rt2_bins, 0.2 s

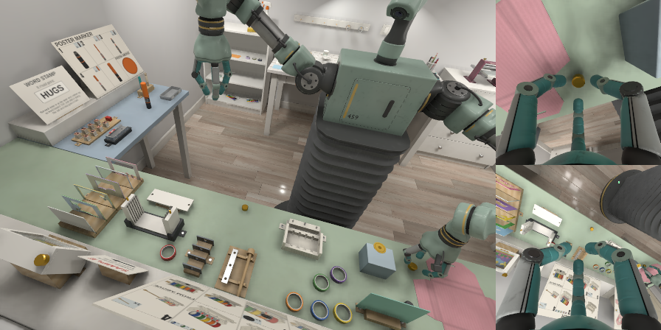R 322 -468 439, 0 0 -100, 0 100 0, 26, tips 0 -21 147, 18 10 146, -18 10 146. L 411 252 43, 1 -1 -100, 11 -99 1, 44, tips 0 30 146, 26 -15 146, -26 -15 147. Base. Camera 893 -221 742, -71 -16 -68, -28 96 6

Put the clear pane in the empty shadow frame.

0 128 128 128 128 128 128 209 128 128 128 128 128 128 128 128 128 129 128 127 129 128 128 177 128 128 128 128 128 128 128 128 128 128 128 128
